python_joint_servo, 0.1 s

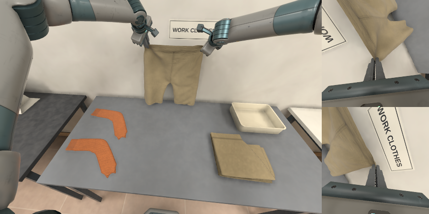R joints 120 22 -130 84 -125 41 -150, 908 -171 1293, 86 0 -51, 43 -52 73, 3. L joints 117 20 -122 70 85 -49 -54, 909 165 1292, 71 0 -71, -66 36 -66, 4. Torso joints 831. Base. Head 6 45. Camera 140 8 1558, 70 7 -71, 10 -100 0
right.servo_j([2.097, 0.390, -2.271, 1.459, -2.177, 0.721, -2.626])
right.gripper.move(0.003)
left.servo_j([2.046, 0.349, -2.125, 1.222, 1.478, -0.855, -0.951])
left.gripper.move(0.004)
torso.move(0.831)
base.move(0.000, 0.000, 0.000)
head.move(0.099, 0.780)

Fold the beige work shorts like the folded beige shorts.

right.servo_j([2.095, 0.405, -2.280, 1.519, -2.179, 0.744, -2.614])
right.gripper.move(0.005)
left.servo_j([2.057, 0.384, -2.159, 1.358, 1.355, -0.833, -0.734])
left.gripper.move(0.006)
